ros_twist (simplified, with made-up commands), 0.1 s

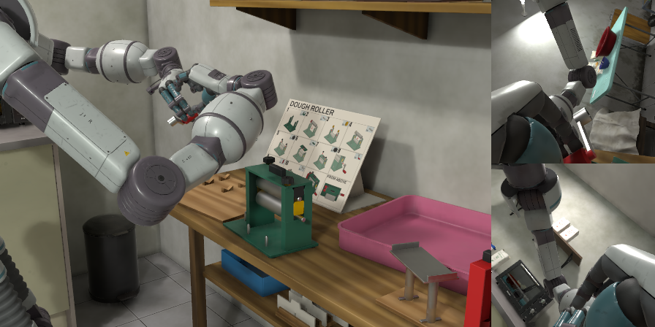R 528 29 1145, -23 80 -56, -50 39 77, 33, tips 21 21 153, 21 95 154, 9 54 93. L 549 110 1078, 33 -61 -72, 55 74 -38, 18, tips 22 -38 153, 30 -76 154, 6 -77 154. Camera 60 -1564 1433, 36 89 -28, 93 -38 -1

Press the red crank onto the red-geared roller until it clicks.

right_twist: {linear: {x: 0.000, y: -0.001, z: 0.000}, angular: {x: 0.00, y: 0.00, z: 0.00}}
right_gripper: {position: 0.034}
right_thumb: {thumb_x: 0.000, thumb_y: 0.000, thumb_z: 0.000}
right_index: {index_x: 0.000, index_y: 0.000, index_z: 0.000}
right_middle: {middle_x: 0.000, middle_y: 0.000, middle_z: 0.000}
left_twist: {linear: {x: 0.011, y: -0.006, z: 0.060}, angular: {x: -0.19, y: -0.17, z: -0.56}}
left_gripper: {position: 0.003}
left_thumb: {thumb_x: 0.000, thumb_y: 0.000, thumb_z: 0.000}
left_index: {index_x: 0.000, index_y: 0.000, index_z: 0.000}
left_middle: {middle_x: 0.000, middle_y: 0.000, middle_z: 0.000}
